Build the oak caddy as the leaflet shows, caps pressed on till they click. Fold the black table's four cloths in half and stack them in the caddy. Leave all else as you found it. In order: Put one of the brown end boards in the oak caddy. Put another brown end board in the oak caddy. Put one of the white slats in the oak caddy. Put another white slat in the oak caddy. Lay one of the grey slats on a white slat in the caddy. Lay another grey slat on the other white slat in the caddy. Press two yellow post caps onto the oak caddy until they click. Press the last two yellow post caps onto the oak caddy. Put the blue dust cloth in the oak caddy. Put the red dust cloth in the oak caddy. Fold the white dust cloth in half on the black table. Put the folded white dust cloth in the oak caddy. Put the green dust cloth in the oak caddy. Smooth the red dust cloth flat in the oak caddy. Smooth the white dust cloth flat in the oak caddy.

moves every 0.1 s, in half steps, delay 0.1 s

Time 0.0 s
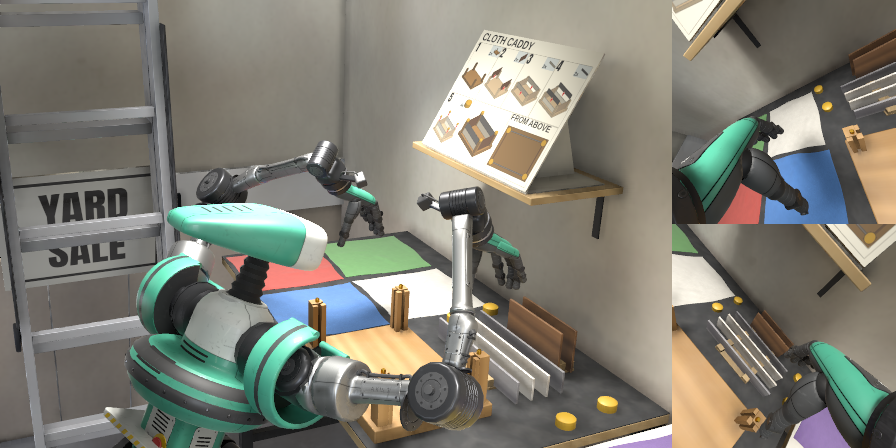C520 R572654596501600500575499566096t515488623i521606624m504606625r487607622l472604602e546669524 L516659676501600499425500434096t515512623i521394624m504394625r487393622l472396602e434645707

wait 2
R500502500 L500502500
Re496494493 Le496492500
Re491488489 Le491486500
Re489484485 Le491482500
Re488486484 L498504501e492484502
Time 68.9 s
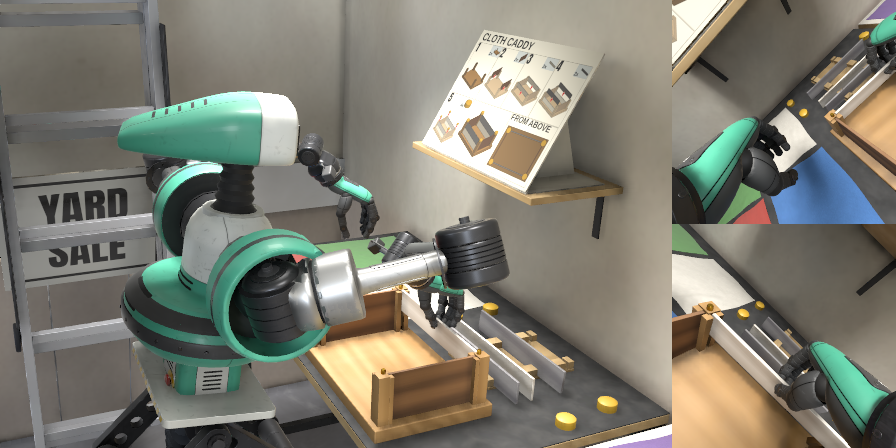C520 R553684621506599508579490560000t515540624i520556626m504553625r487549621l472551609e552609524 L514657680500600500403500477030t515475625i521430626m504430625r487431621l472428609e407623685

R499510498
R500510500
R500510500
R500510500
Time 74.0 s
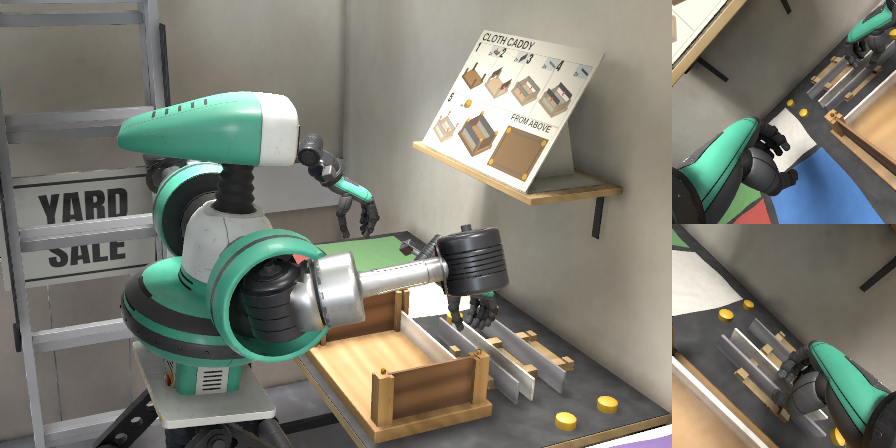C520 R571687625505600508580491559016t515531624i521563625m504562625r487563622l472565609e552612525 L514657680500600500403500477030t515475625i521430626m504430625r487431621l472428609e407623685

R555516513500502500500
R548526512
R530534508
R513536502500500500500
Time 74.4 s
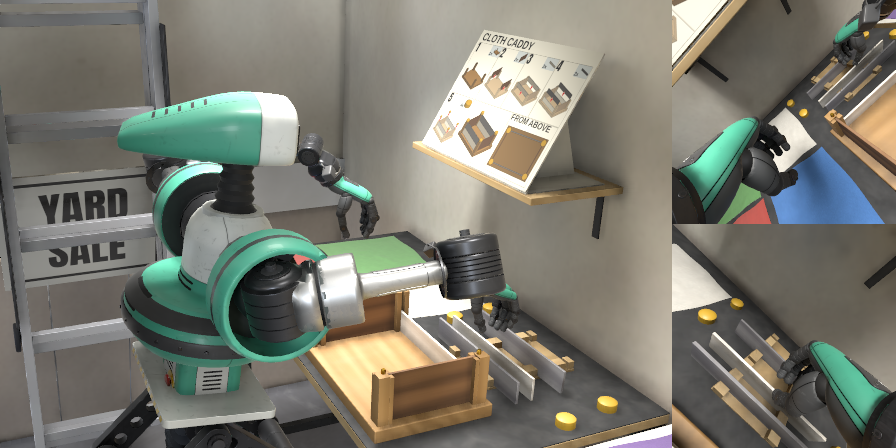C520 R583690629504600508581492559016t515531624i521563625m504562625r487563622l472565609e552616529 L514657680500600500403500477030t515475625i521430626m504430625r487431621l472428609e407623685

R502530499
R499518498
R500508500
hold
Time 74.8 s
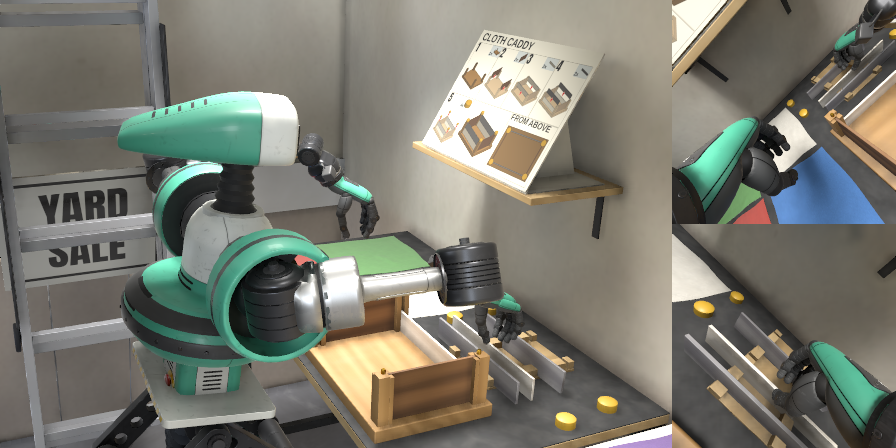C520 R584696629504600508580492559016t515531624i521563625m504562625r487563622l472565609e553620531 L514657680500600500403500477030t515475625i521430626m504430625r487431621l472428609e407623685

R500500500
hold
R499500498
R499502498
R500504500
R500508500
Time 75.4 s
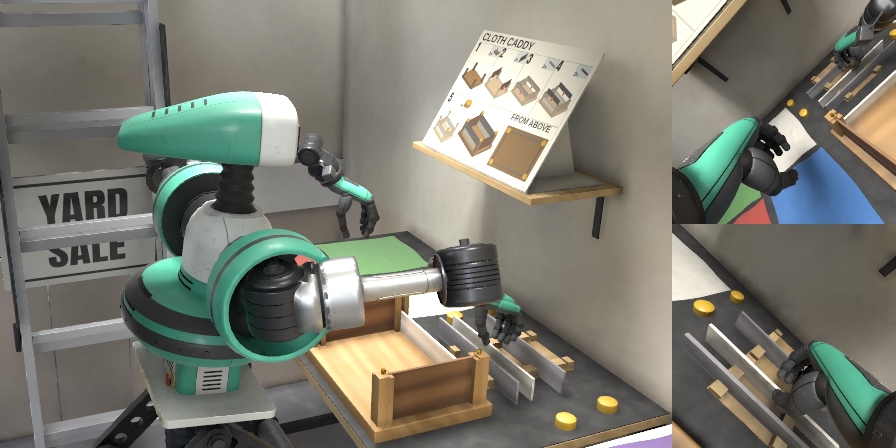C520 R584697629504600508581492559016t515531624i521563625m504562625r487563622l472565609e553620531 L514657680500600500403500477030t515475625i521430626m504430625r487431621l472428609e407623685

R500510500
R500510500
R500510500499500498500
R500510500
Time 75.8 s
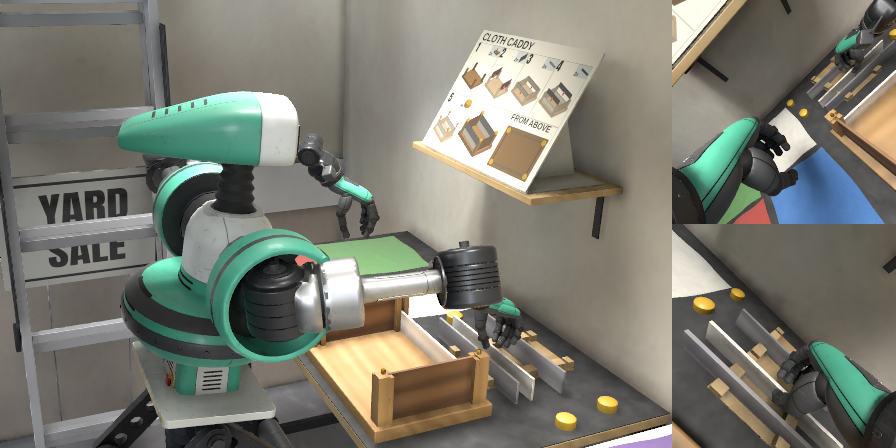C520 R584699629504600508581492559016t515531624i521563625m504562625r487563622l472565609e553621531 L514657680500600500403500477030t515475625i521430626m504430625r487431621l472428609e407623685

R500510500
R500512500
R500512500
R500508500
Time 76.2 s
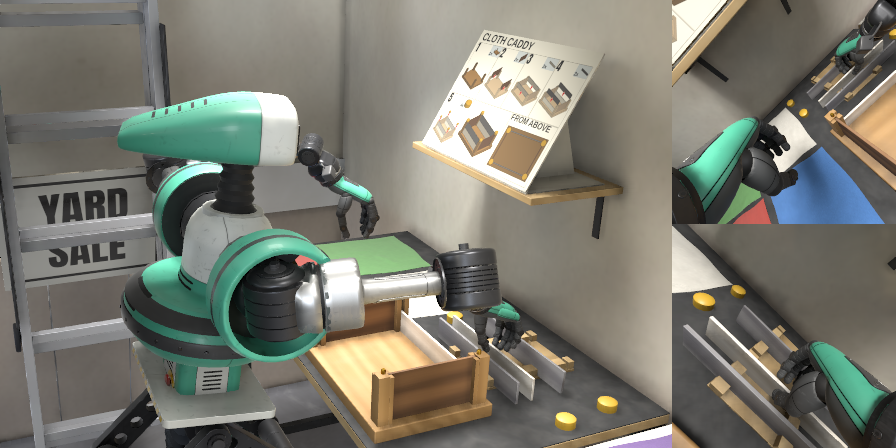C520 R584702629505600507581492559016t515531624i521563625m504562625r487563622l472565609e552623532 L514657680500600500403500477030t515475625i521430626m504430625r487431621l472428609e407623685

R500504500
R500502500
hold
hold
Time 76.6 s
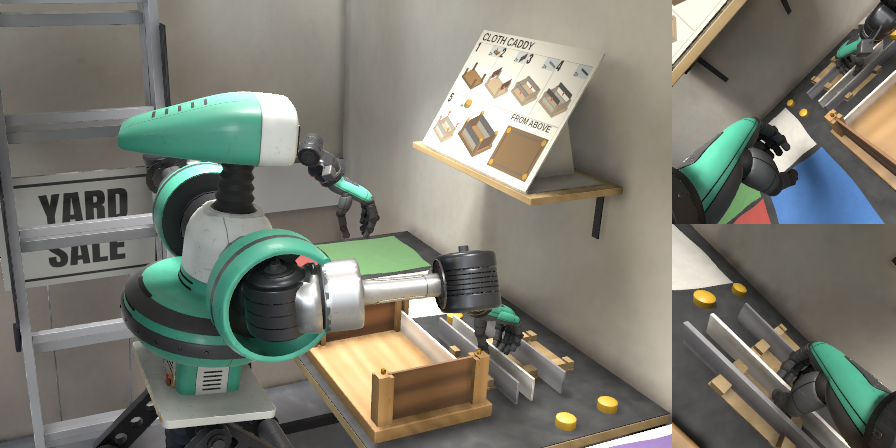C520 R584703629505600507581492559016t515531624i521563625m504562625r487563622l472565609e552624532 L514657680500600500403500477030t515475625i521430626m504430625r487431621l472428609e407623685

Rt500503500i500497500m500496500r500496500l500496500
Rt500504500i500496500m500495500r500495500l500495500
Ri500496500m500495500r500495500l500495500
Rt500503500i500496500m500495500r500494500l500495500
Rt500503500i500496500m500495500r500495500l500495500
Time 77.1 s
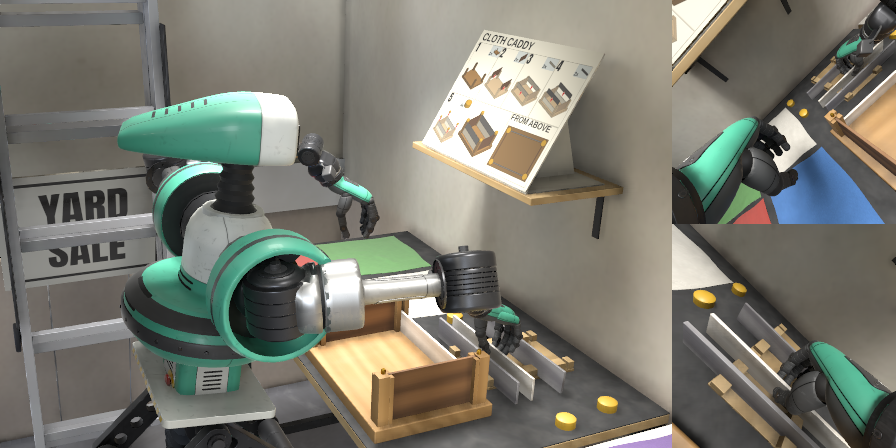C520 R584703629505600507581492559009t515535624i521559625m504558625r487558622l472561609e552624532 L514657680500600500403500477030t515475625i521430626m504430625r487431621l472428609e407623685

Rt500503500i500495500m500495500r500494500l500495500
Rt500502500i500495500m500496500l500495500
Rt501510497i500495498m500498499r500497500
Rt503525489i499488494m500495496
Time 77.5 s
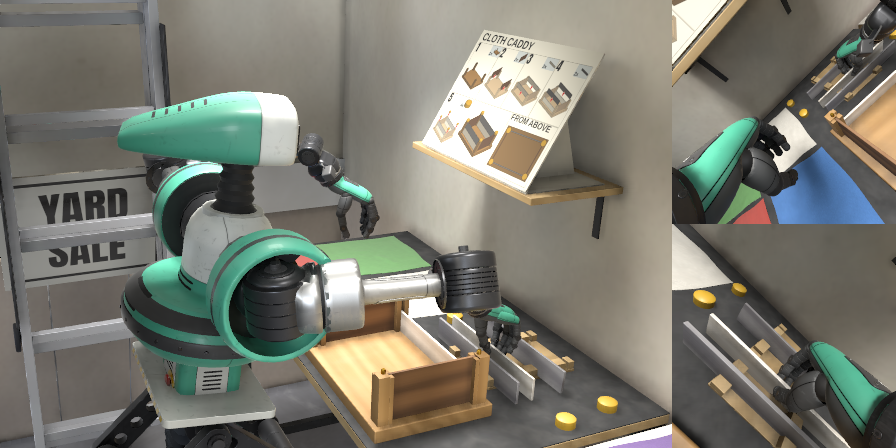C520 R584703629505600507581492559003t515536625i521556626m504553626r487552622l472555609e552624532 L514657680500600500403500477030t515475625i521430626m504430625r487431621l472428609e407623685

Rt505537479i499482490m501492494
Ri499480490m501491494
Rt504533482i500478490m501489495r501493497l500499500
Ri500477489m500488494
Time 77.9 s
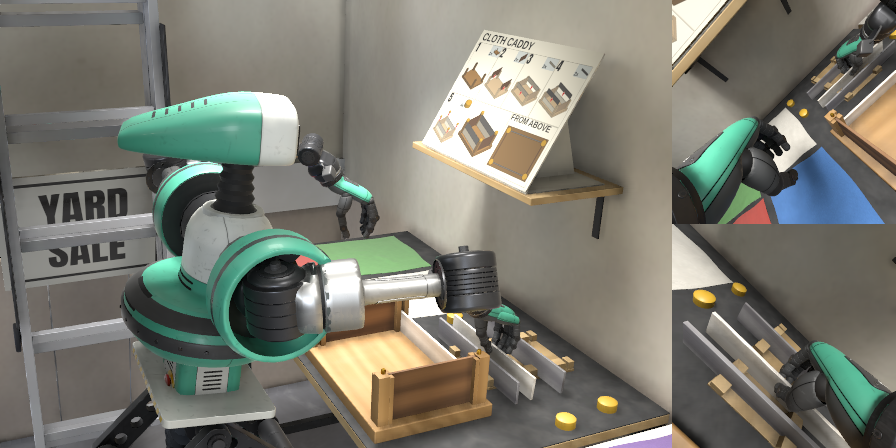C520 R585703629505600507581492559000t516541622i520557625m505554625r487551622l472553609e552624532 L514657680500600500403500477030t515475625i521430626m504430625r487431621l472428609e407623685

hold
Rr502495498
hold
hold
R500488500
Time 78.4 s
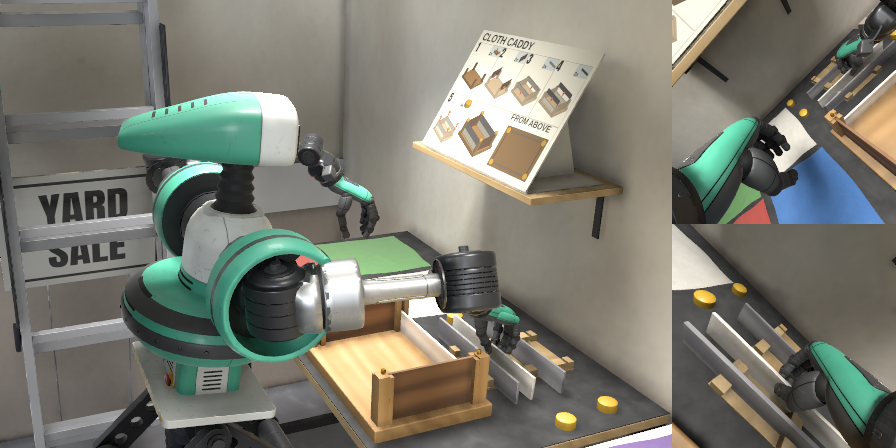C520 R584703629505600507580492559000t516540623i520556625m503553625r488550622l472552609e552624532 L514657680500600500403500477030t515475625i521430626m504430625r487431621l472428609e407623685

R500474500
R498456501t503532482r501494497e499470494
R497442499
R495432498500498500500
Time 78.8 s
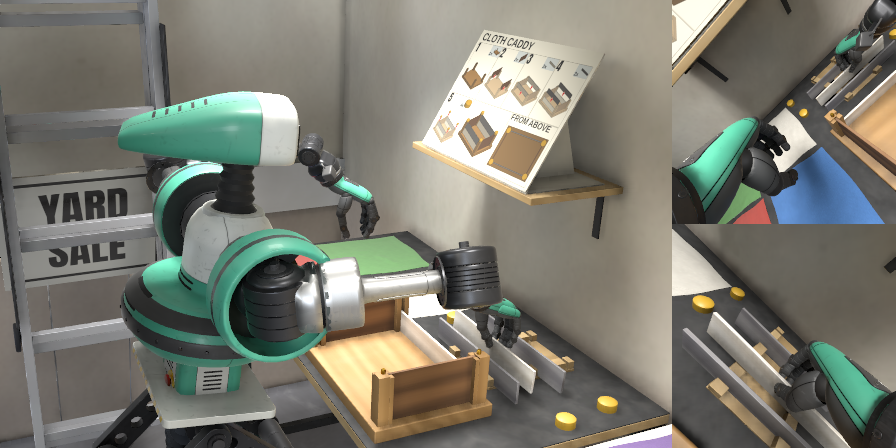C520 R584698629505600508580492559000t516540623i520556625m503552625r488549622l472552609e552620532 L514657680500600500403500477030t515475625i521430626m504430625r487431621l472428609e407623685

R487428498
R476430495498498501500
R467434493
R461436492
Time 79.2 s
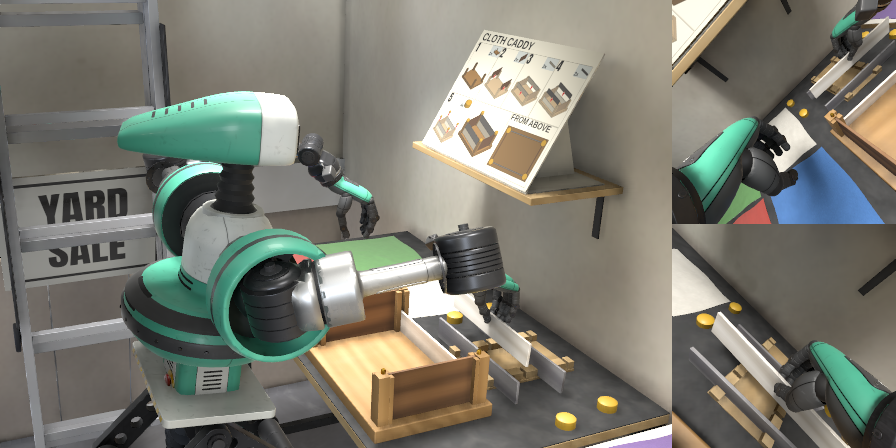C520 R582685629505600508580492560000t517540623i520556625m503552625r488548621l472552609e552612528 L514657680500600500403500477030t515475625i521430626m504430625r487431621l472428609e407623685

R458438491
R455442489t501532483r500496498
R448448485
R440462483
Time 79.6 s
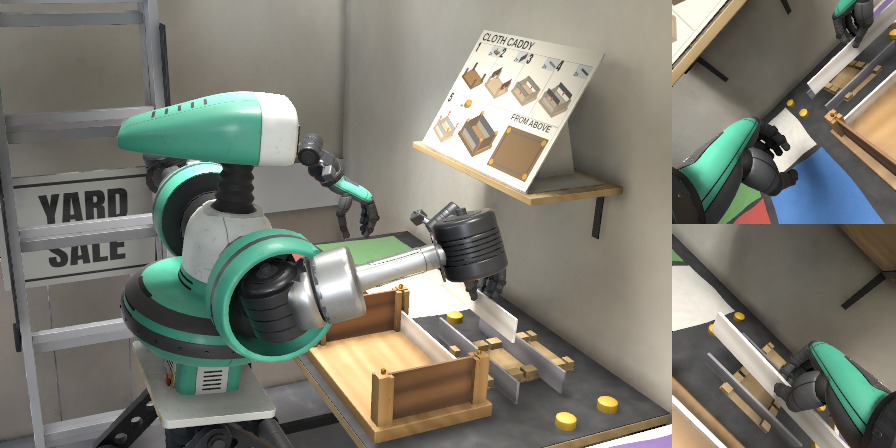C520 R573670626505600507580492560000t517540623i520556625m503552625r488548621l472552609e551605524 L514657680500600500403500477030t515475625i521430626m504430625r487431621l472428609e407623685

R435478479r501498499e491470480
R430490477
R429498476
R429502476
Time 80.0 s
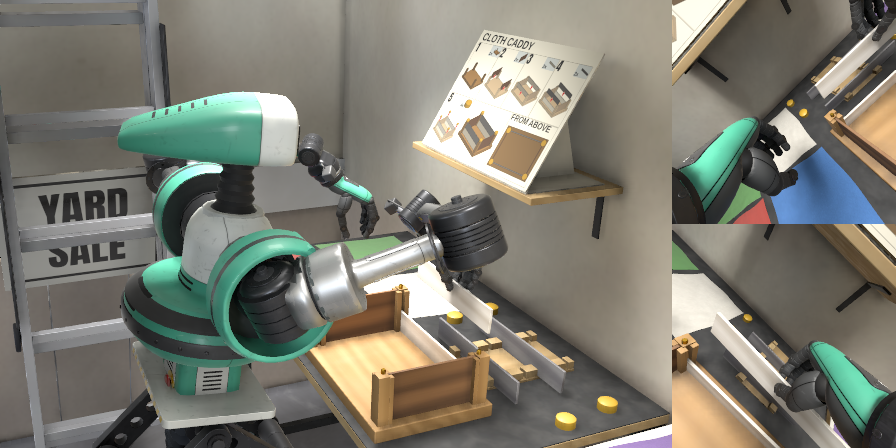C520 R559664622505600507580492560000t516540623i520556625m503552625r488549621l472552609e549599520 L514657680500600500403500477030t515475625i521430626m504430625r487431621l472428609e407623685

R431504475501500502500r500496498
R431504475
R429502476
R429502476t500532483r501498499
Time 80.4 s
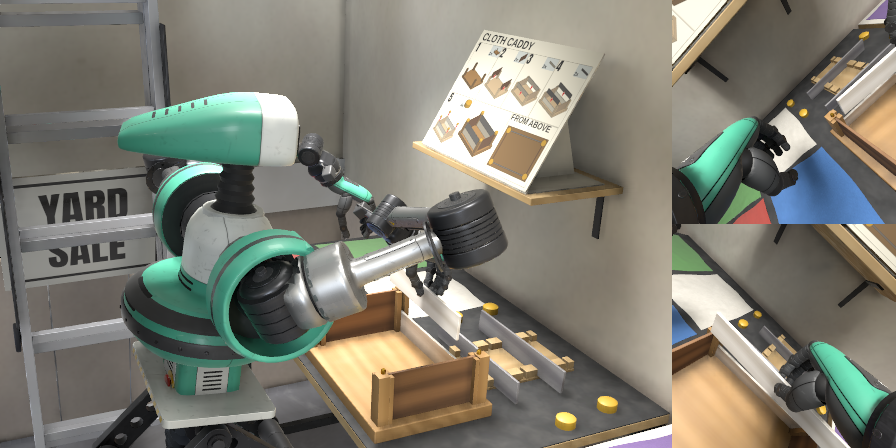C520 R545665617505600508580492560000t516540623i520556625m503552625r487548621l472552609e548597518 L514657680500600500403500477030t515475625i521430626m504430625r487431621l472428609e407623685

R429504476
R429504476
R432502476e490482519
R440502479i499477489r501496498
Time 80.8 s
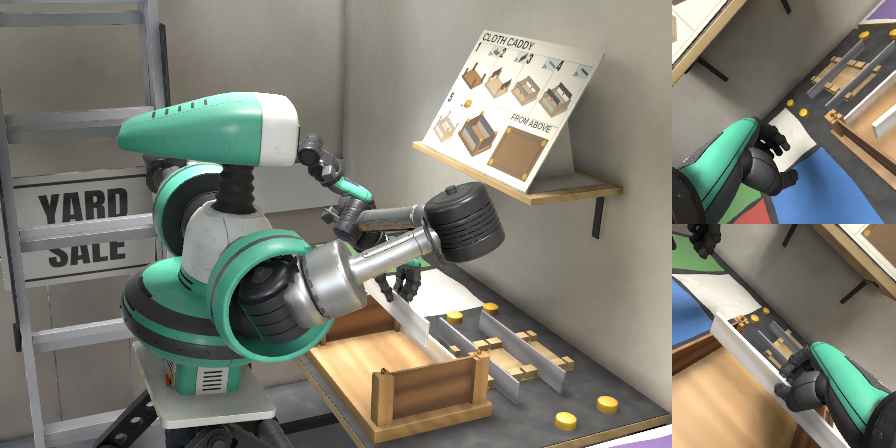C520 R528666610505600508580492560000t516540623i520556625m503552625r487549621l472552609e547595520 L514657680500600500403500477030t515475625i521430626m504430625r487431621l472428609e407623685

R449502483
R465502487
R479500491
R489500497500500500500
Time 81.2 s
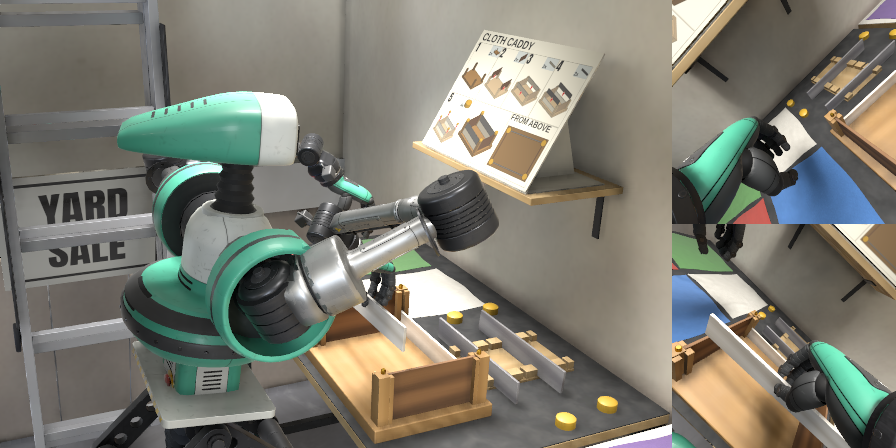C520 R517666606505600507580492560000t516540623i522556625m503552625r488549622l472552609e546592524 L514657680500600500403500477030t515475625i521430626m504430625r487431621l472428609e407623685

hold
R500498500
hold
hold
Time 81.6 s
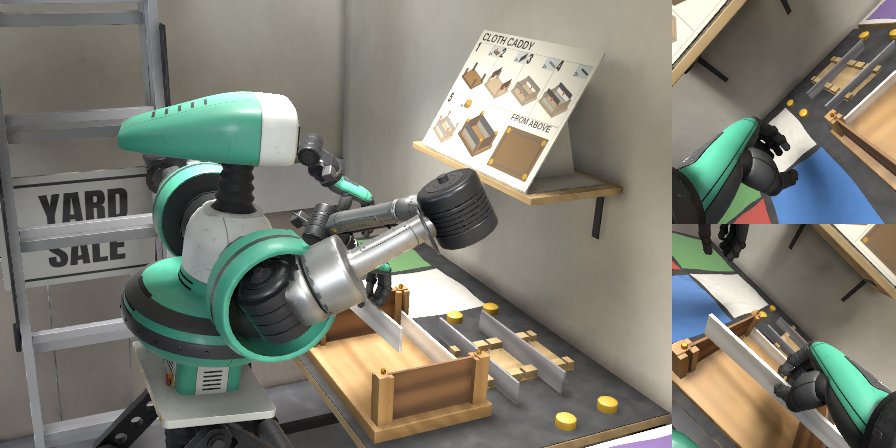C520 R515666606505600507580492560000t516539623i522555625m503552625r488549622l472552609e545592525 L514657680500600500403500477030t515475625i521430626m504430625r487431621l472428609e407623685

hold
R500500500 B496500500
B486500500
B477500500
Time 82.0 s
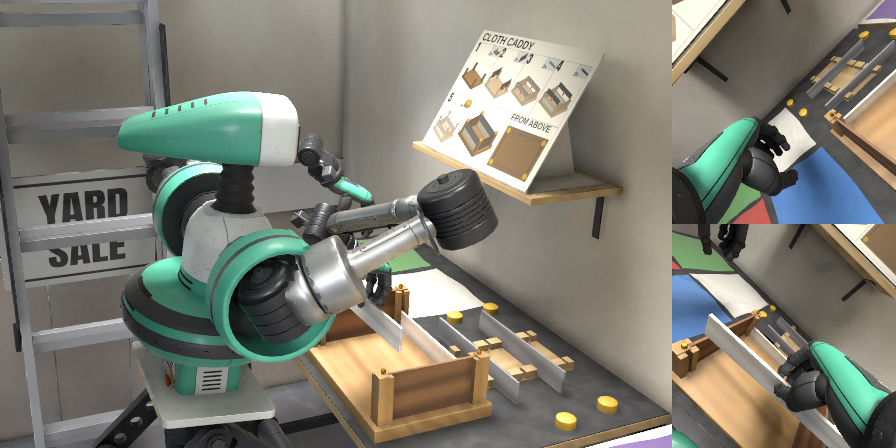C520 R515667605504600507580492560000t516539623i522555625m503552625r488549622l472552609e545592525 L513658680500600500403500477030t515475625i521430626m504430625r487430621l472428609e406623684

B476500500
B486500500
hold
hold
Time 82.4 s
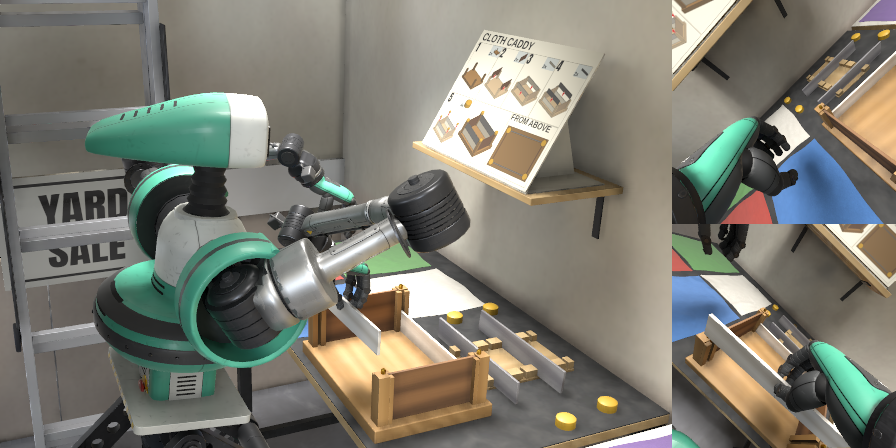C520 R505665601506600508580491560000t516539623i522555625m503552625r488549622l472552609e537592521 L503656675502600500403502477030t515475625i521430626m504430625r487431621l472428609e398623681

hold
hold
hold
hold
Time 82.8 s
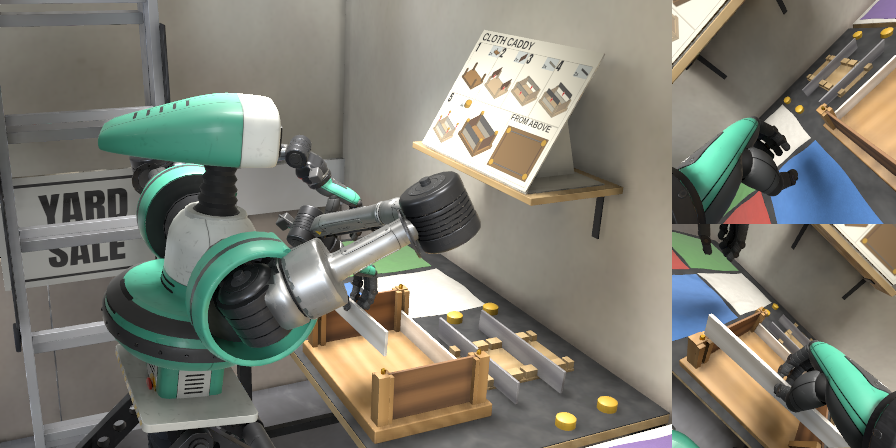C520 R508666602504600507580492560000t516539623i522555625m503552625r488549622l472552609e538592521 L506658677500600500403500477030t515475625i521430626m504430625r487431621l472428609e399623681

hold
Rr501494497
hold
hold
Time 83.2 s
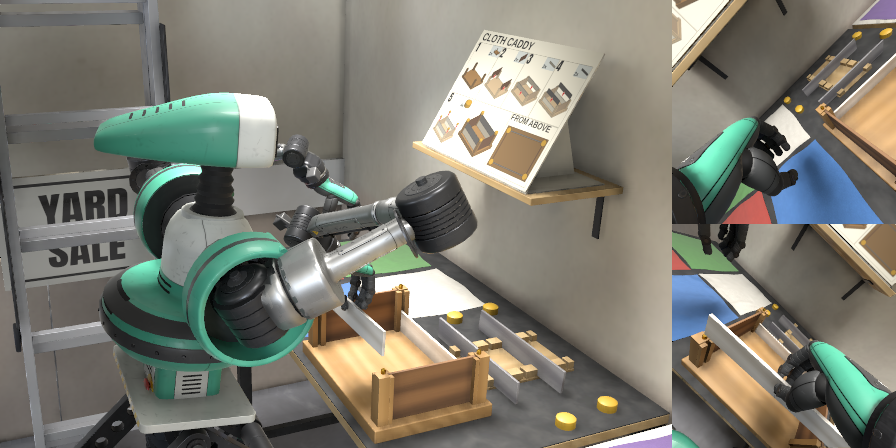C520 R508666602505600507580492560000t516539623i522555625m503552625r488549622l472552609e537592521 L506658676500600500403500477030t515475625i521430626m504430625r487431621l472428609e399623681

R499500498
R499502498502502499500
R501506497
R502508495501502497500
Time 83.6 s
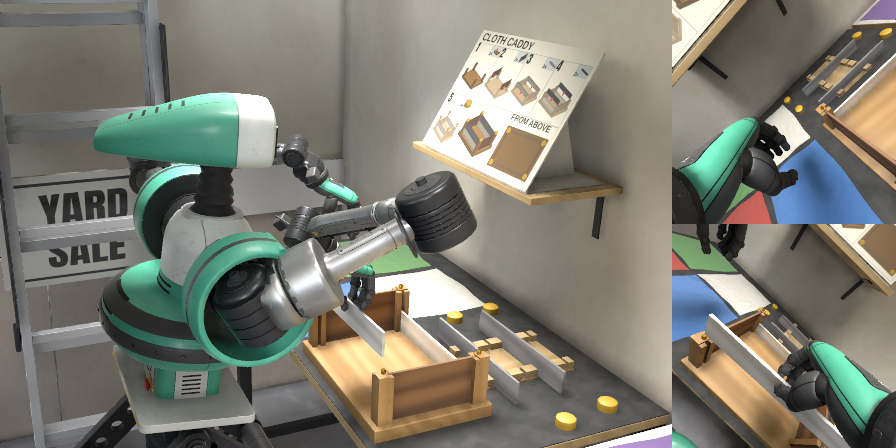C520 R508667602505600508580491559000t516539623i522555625m503552625r487549622l472552609e537592521 L506657676500600500403500477030t515475625i521430626m504430625r487431621l472428609e399623681

R502510495503502496500i497477488
R500510496503502498500
R500510496502502499500
R501510497
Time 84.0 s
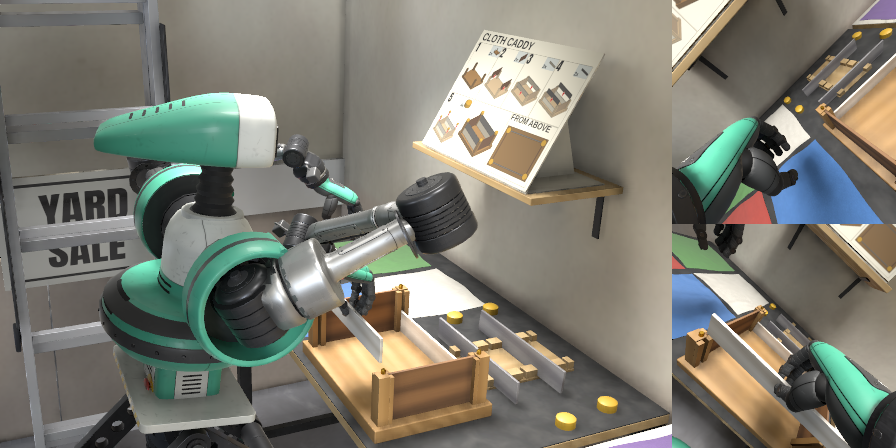C520 R508669601507599509581489558000t516540623i521556625m503552625r488549621l472552609e538592522 L506657676500600500403500477030t515475625i521430626m504430625r487431621l472428609e399623681

R502510499
R500510500
R500508500
R500506500
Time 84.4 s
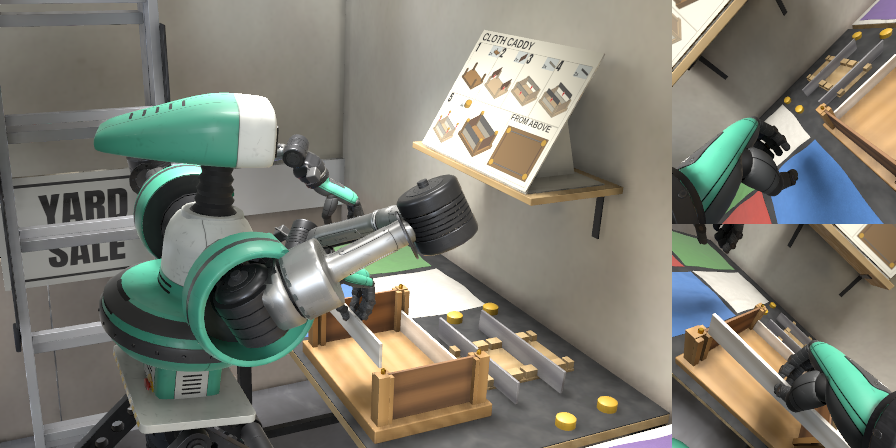C520 R508671601507599509581489558000t516540623i521556625m503552625r488549621l472552609e538593523 L506657676500600500403500477030t515475625i521430626m504430625r487431621l472428609e399623681

hold
hold
R499500498
Rt499532483r501496498
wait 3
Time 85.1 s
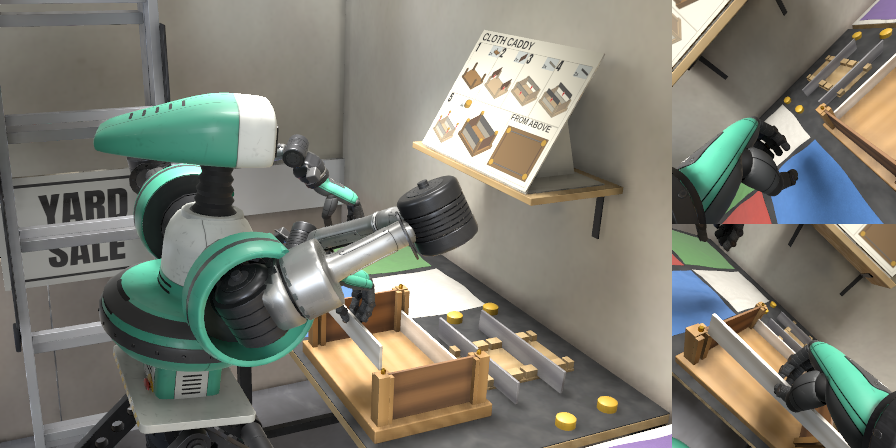C520 R508672601507599509581489558000t516540623i521555625m503552625r488549621l472552609e538594524 L506657676500600500403500477030t515475625i521430626m504430625r487431621l472428609e399623681

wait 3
R500498500502500499500
hold
R497500499500498500500
R497500499500496500500
hold
